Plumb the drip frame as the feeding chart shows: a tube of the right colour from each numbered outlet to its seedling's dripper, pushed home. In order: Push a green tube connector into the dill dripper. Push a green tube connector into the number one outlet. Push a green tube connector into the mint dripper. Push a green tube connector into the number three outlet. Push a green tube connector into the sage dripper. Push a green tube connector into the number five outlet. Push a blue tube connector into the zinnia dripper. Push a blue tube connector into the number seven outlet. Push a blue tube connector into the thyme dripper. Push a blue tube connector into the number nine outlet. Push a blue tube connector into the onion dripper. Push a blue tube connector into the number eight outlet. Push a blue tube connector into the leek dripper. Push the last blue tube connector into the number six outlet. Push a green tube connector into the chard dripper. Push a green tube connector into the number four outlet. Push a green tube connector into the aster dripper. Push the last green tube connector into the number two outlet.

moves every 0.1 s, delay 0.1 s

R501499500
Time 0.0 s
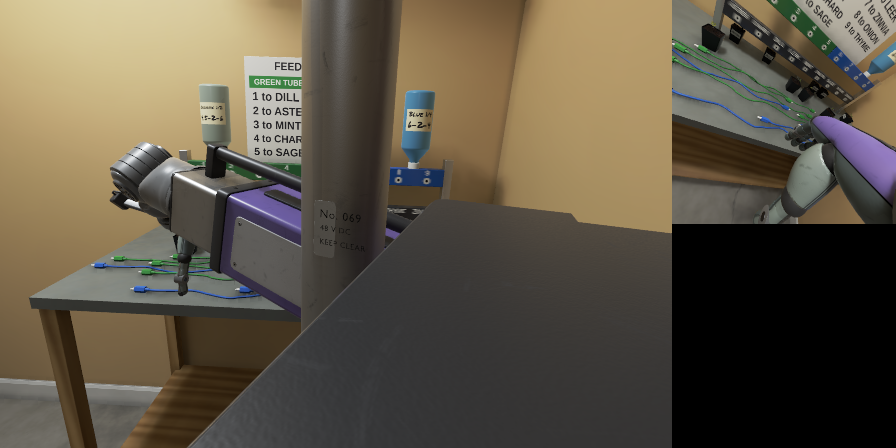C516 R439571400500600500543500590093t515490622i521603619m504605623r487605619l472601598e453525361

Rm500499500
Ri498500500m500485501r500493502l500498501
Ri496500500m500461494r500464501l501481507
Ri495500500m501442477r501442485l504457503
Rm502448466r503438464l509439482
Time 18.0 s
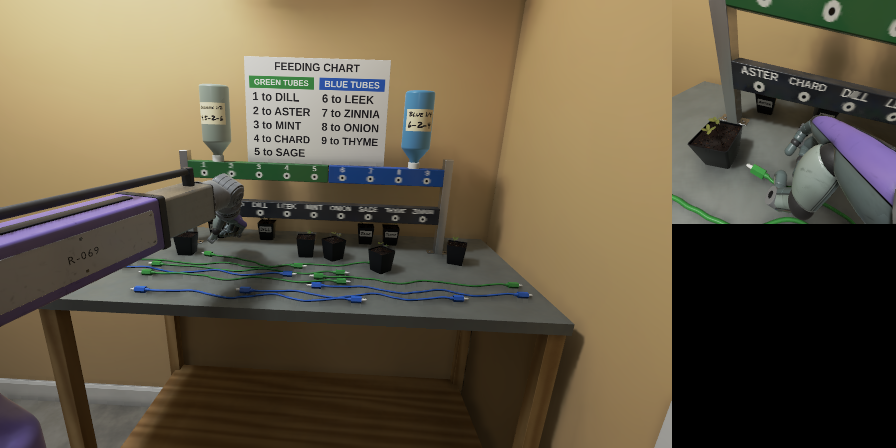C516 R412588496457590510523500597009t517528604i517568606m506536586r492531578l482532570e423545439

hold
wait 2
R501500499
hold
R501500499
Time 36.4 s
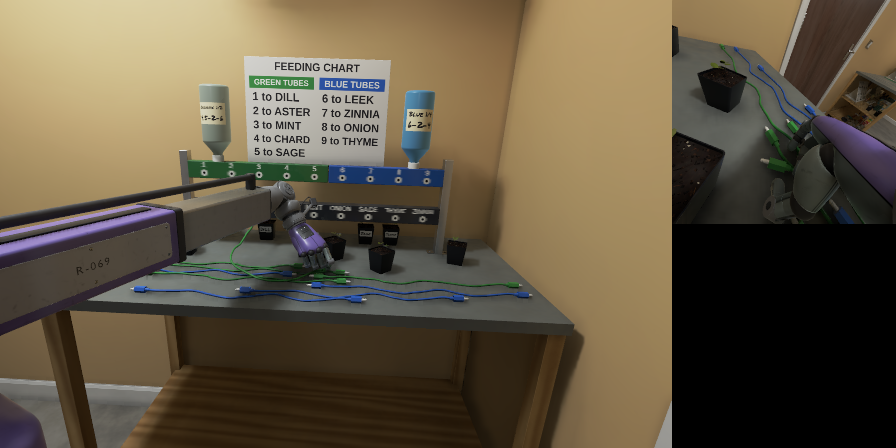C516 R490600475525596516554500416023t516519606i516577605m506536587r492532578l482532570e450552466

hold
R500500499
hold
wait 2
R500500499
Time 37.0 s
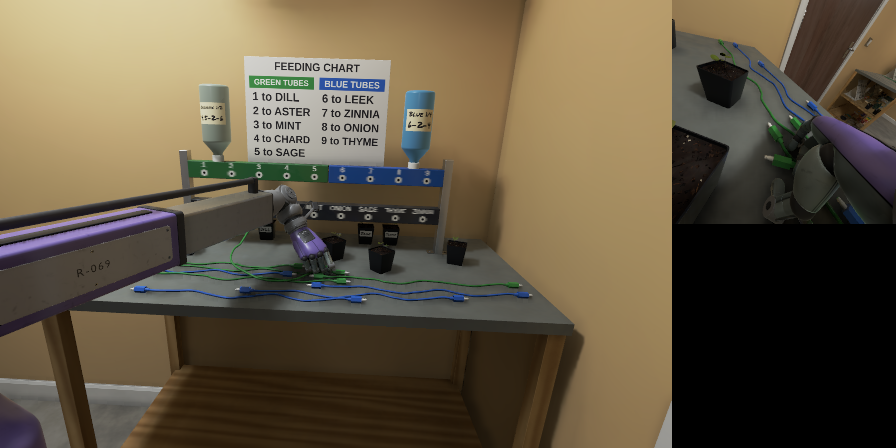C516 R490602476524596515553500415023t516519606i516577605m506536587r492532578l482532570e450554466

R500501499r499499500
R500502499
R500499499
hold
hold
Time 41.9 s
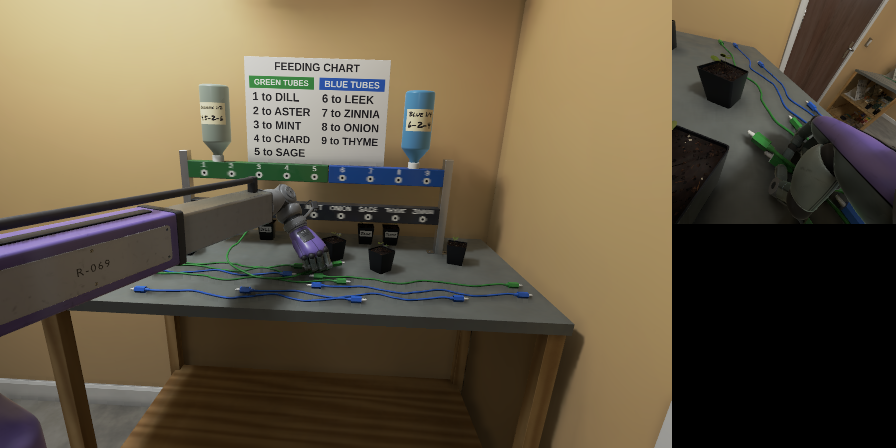C516 R490601476524596515553500415000t519535606i519555604m507532570r492529564l483531556e450553466

Rt499507493i501494494m500500503r499500507l500500505
Rt499496497i499508500m500501509r499500508l500500509
Rt498493498i499512501m500503514r500502510l499501511
Rt497492499i498512501
Rt499494501i499507501r500502504l499501506
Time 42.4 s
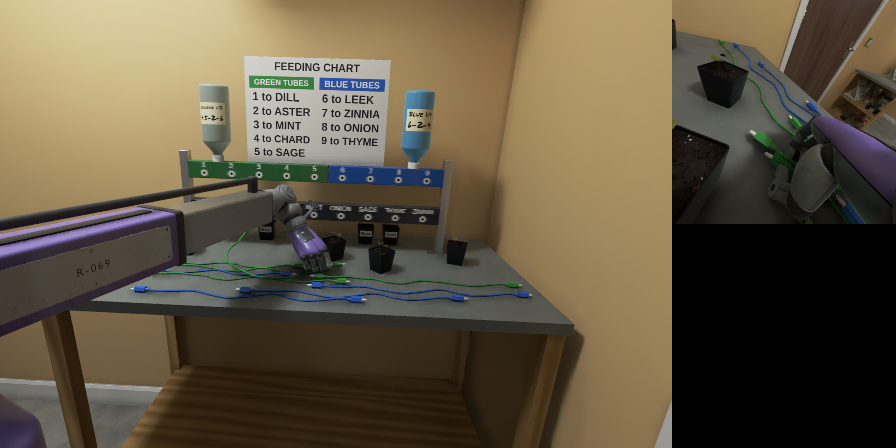C516 R490601476524596515553500415000t518533603i518562604m507533578r492529573l483531564e450554466

Rt500498500i499502500m499501503r500501502l500501504
Rt501500500i500499500m499501502l500500502
hold
Rm500501501
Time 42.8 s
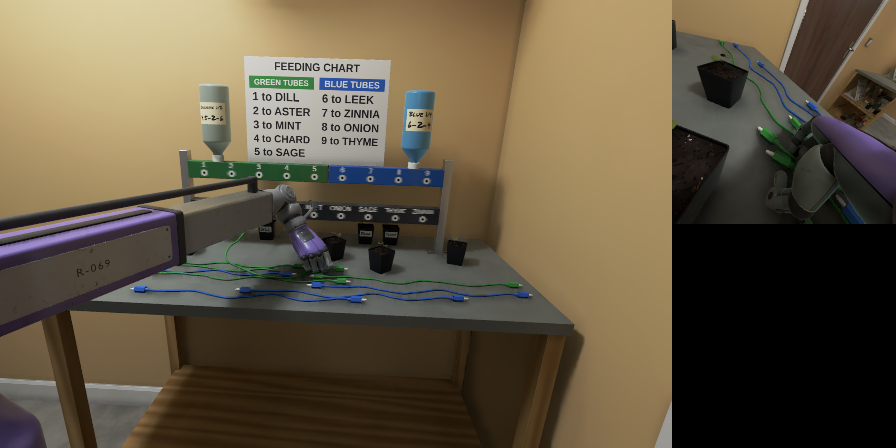C516 R490601476524596515553500415010t517527604i517568605m506536586r492532578l482532570e450554466

R500496499
R500492498
R497480496
R493465494
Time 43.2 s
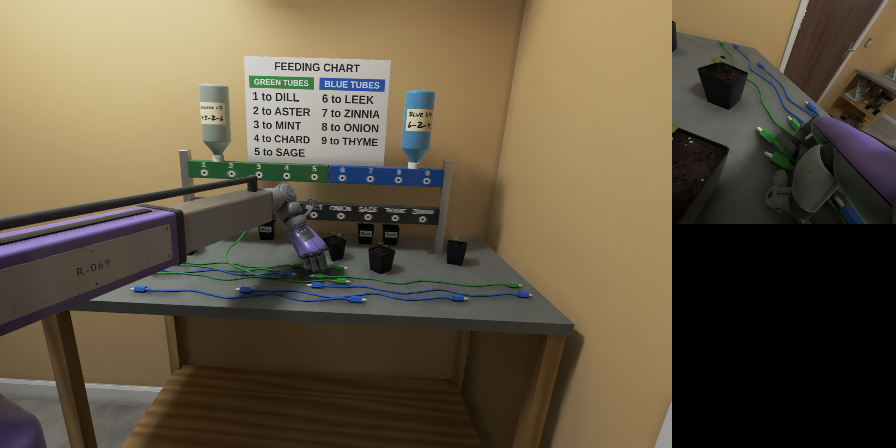C516 R490600476524596515554500416009t518528604i518568605m506536587r492532578l482532570e450552466

R490463493
R492473494
R495486496
hold
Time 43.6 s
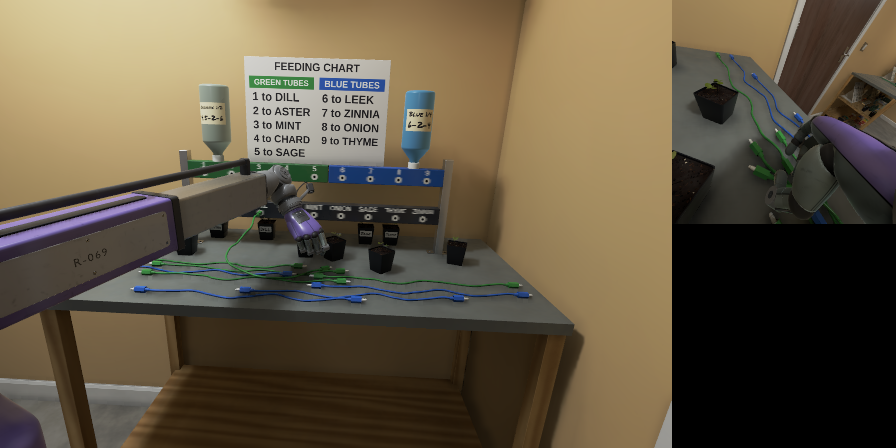C516 R487587473524596516554500416009t518528604i518568605m506536587r492532578l482532570e447541464

hold
hold
R501499498500497500500
R501499498501494499500
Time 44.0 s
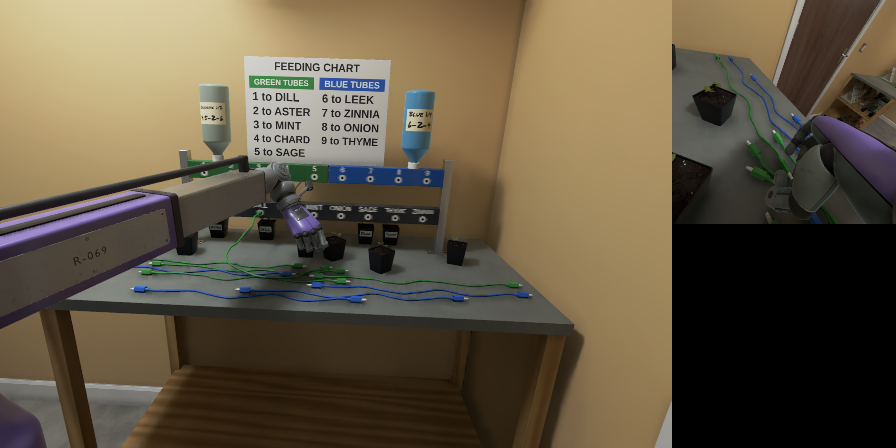C516 R486586473524596515554500416009t518528604i518568605m506536587r492532578l482532570e447540464

R502500497501491499500
R502500496501488499500
R502500496501486499500
R502500496501484499500
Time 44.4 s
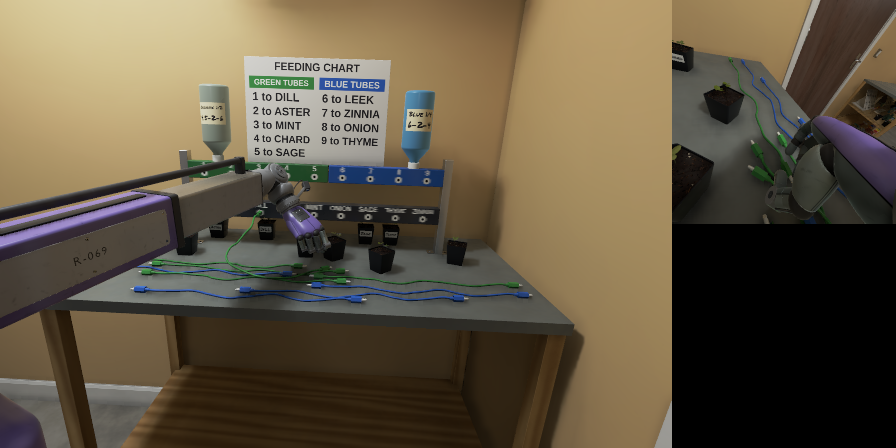C516 R487586473523595519564500423009t518528604i518568605m506536587r492532578l482532570e445541459

R502500496501484499500
R502500495501484499500
R502500496502484499500
R502500496502484499500
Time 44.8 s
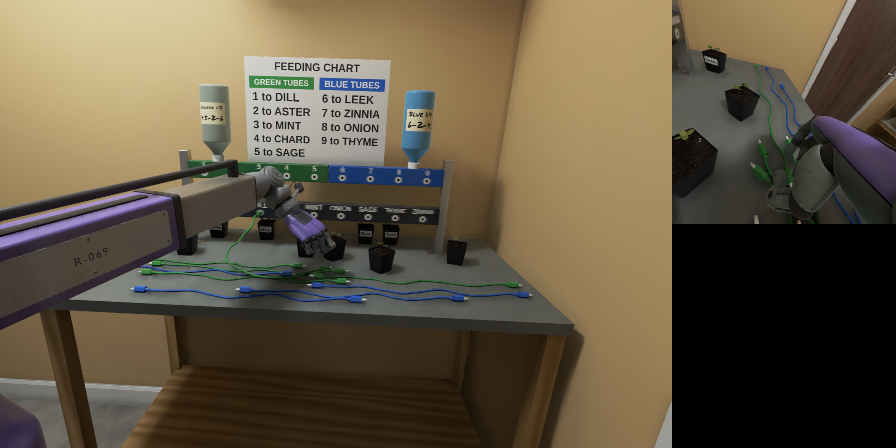C516 R488587472519595525580500440009t518528604i518568605m506536587r492532578l482532570e444541450

R502500496502486499500
R502499496501488499500
R502499497501491500500
R501499498501494500500
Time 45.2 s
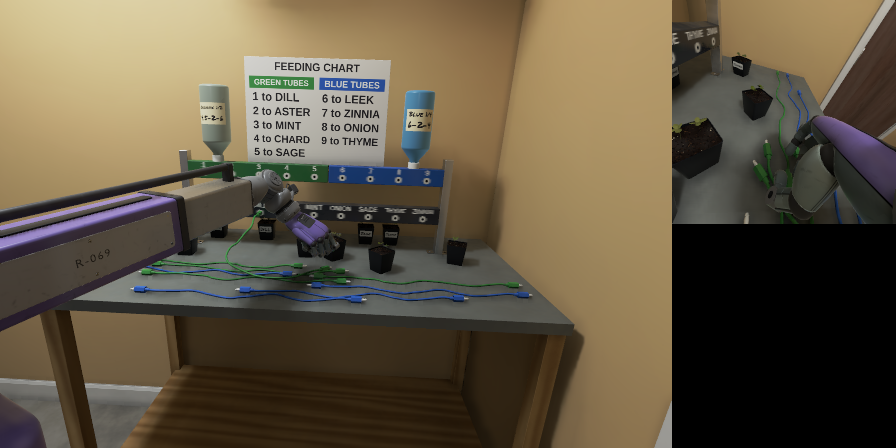C516 R488587471514594531591500460009t518528604i518568605m506536587r492532578l482532570e444542440

hold
hold
hold
R500500500501503500500
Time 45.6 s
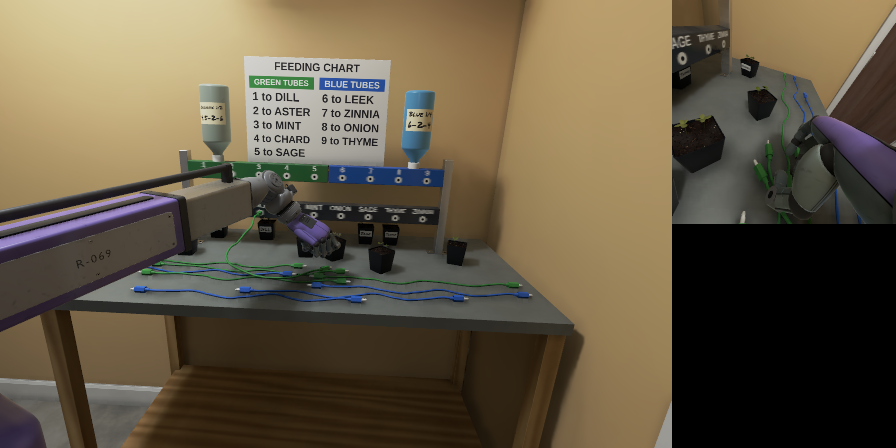C516 R489587471512594532593500463009t518528604i518568605m506536587r492532578l482532570e444542439

R499501500501507500500
R499502501501512499500
R499503502500516499500
R499504503500517500500
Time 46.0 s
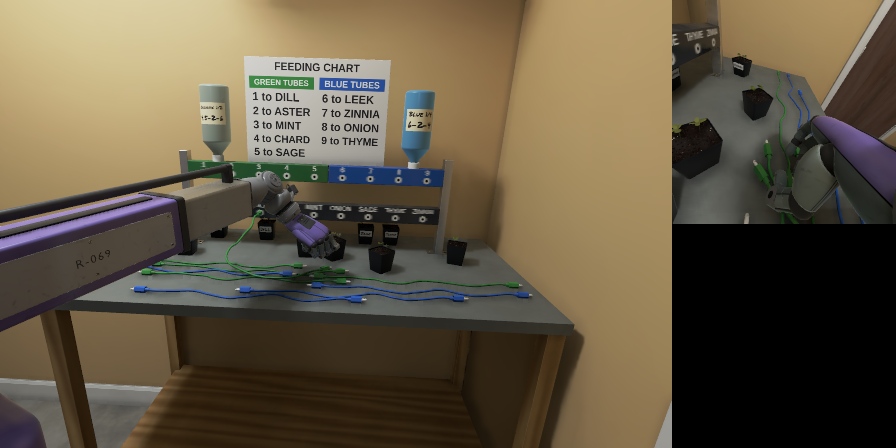C516 R488588471516593532589500454009t518528604i518568605m506536587r492532578l482532570e444543442

R499504503501517500500
R499504503501517499500
R499505503501518499500
R499506503500517499500
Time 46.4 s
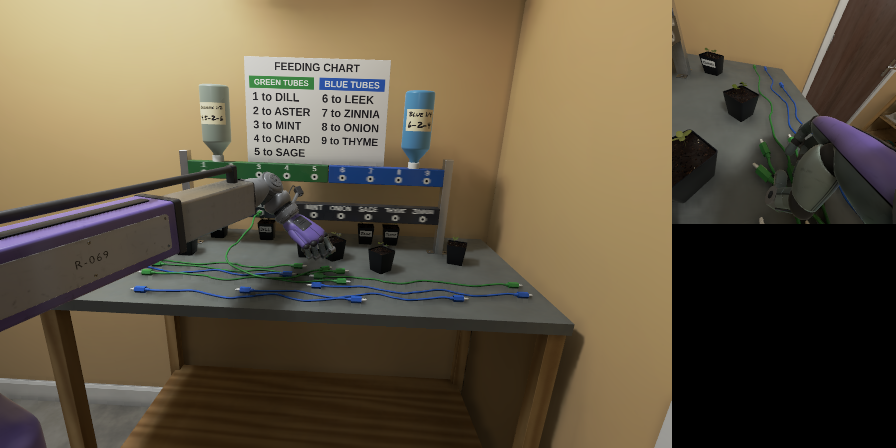C516 R488590472524593528574500433009t518528604i518568605m506536587r492532578l482532570e443545451

R500506503500517499500
R501506503500517499500
R502508503501517500500
R503511504501517500500
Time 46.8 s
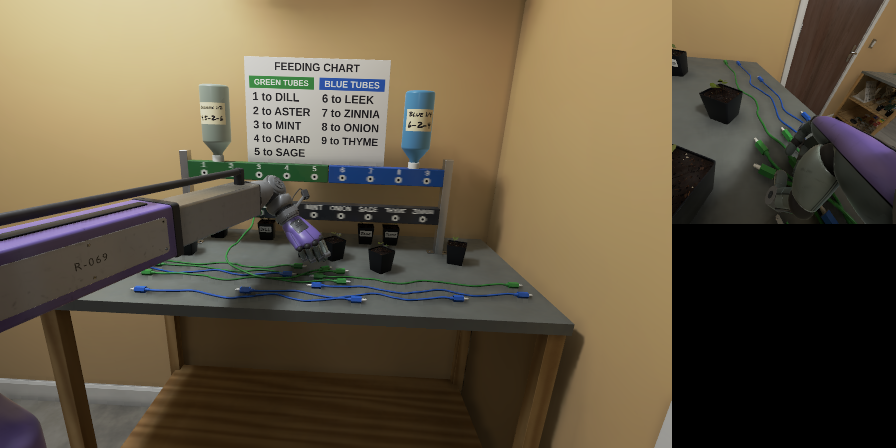C516 R488593474532592521555500416009t518528604i518568605m506536587r492532578l482532570e445548461

R504513504500516499500
R505514503500512499500
R505513502500507500500
R503510500
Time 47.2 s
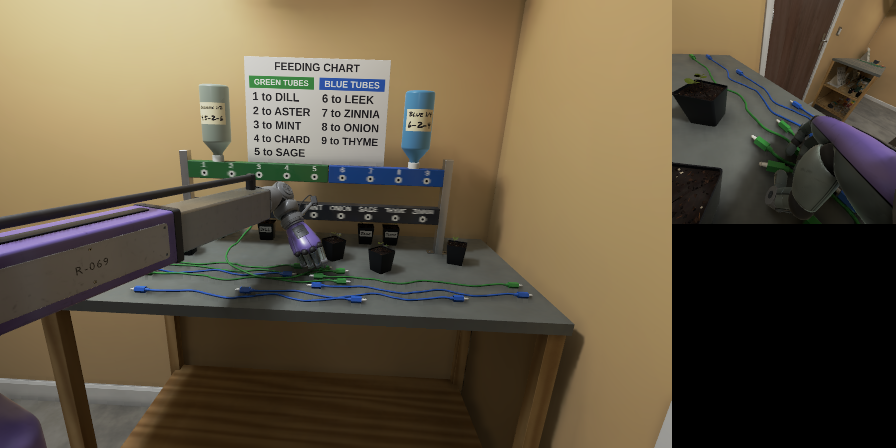C516 R490598476537592514535500406009t518528604i518568605m506536587r492532578l482532570e449553470

R502506499
R501503499
hold
R500499499
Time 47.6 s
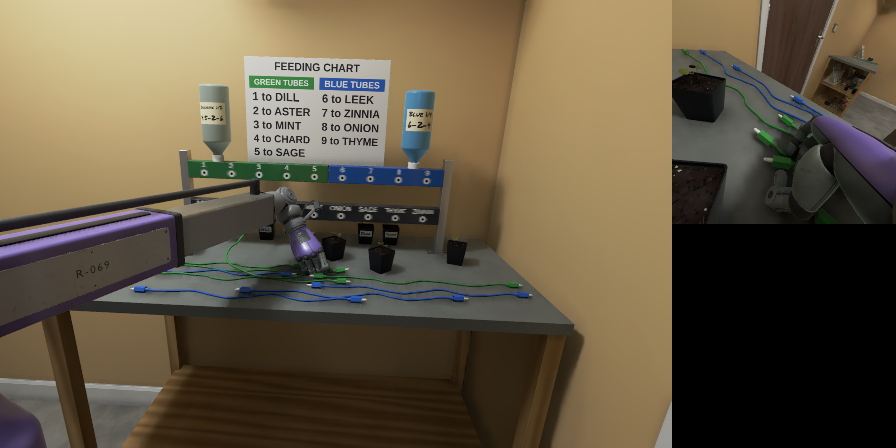C516 R491602476537592513533500406009t518528604i518567605m506536587r492532578l482532570e450556472

hold
Ri500500501
hold
hold
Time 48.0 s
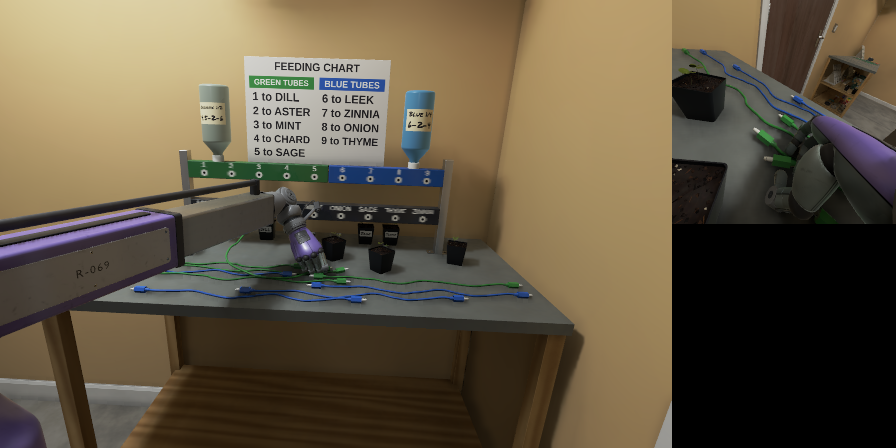C516 R491602476537592513533500406009t518528604i518567605m506536587r492532578l482532570e450556472

R500500499
R501501499
R501502499
R500503499
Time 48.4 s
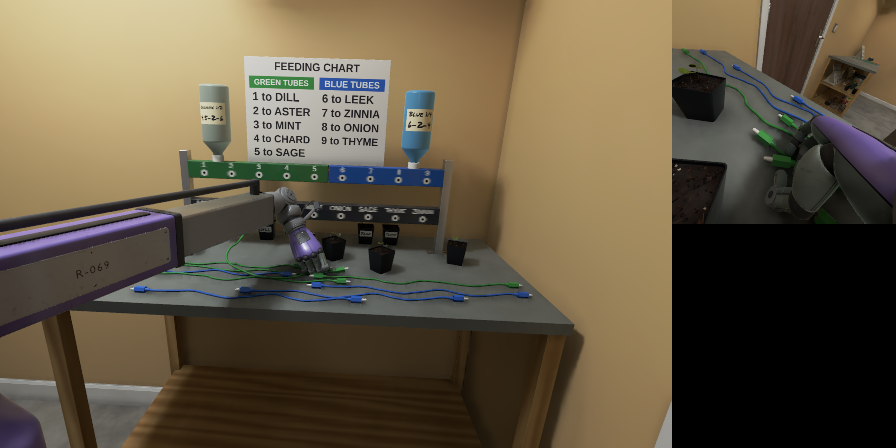C516 R491602476537592513533500406009t518528604i518567605m506536587r492532578l482532570e450556472

R500499499
Ri499501501
hold
hold
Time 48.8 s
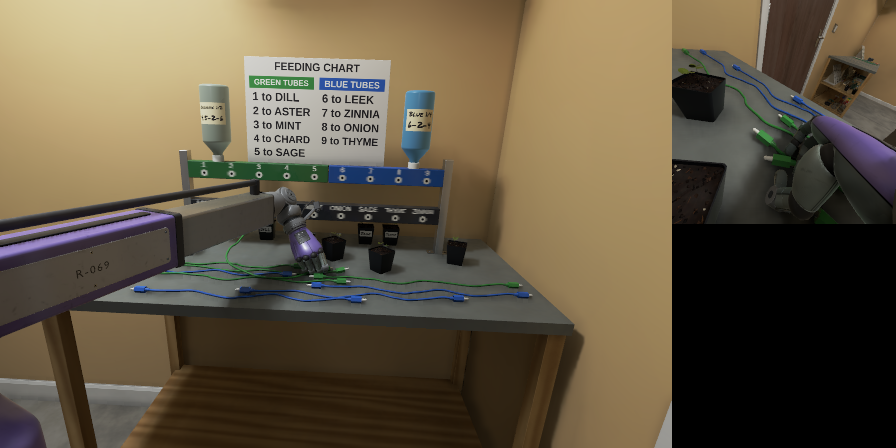C516 R491602476537592513533500406009t518528604i518567605m506536587r492532578l482532570e450556471

hold
hold
Rt500503500i500497500
Rt500505500i501495499
